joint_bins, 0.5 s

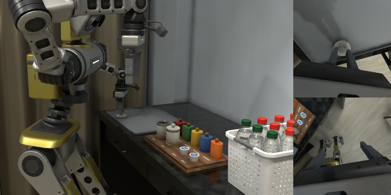R joints -7 126 37 119 -46 93 -135, 304 -265 391, 0 0 -100, 0 -100 0, 110. L joints 93 135 -119 110 -102 66 -21, 89 561 39, 0 0 -100, 0 -100 0, 26. Torso joints 373. Base. Camera 485 -1259 576, -14 96 -24, 99 14 2

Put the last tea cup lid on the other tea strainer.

128 128 128 128 128 128 128 255 130 125 121 125 126 123 129 60 128 128 128 128
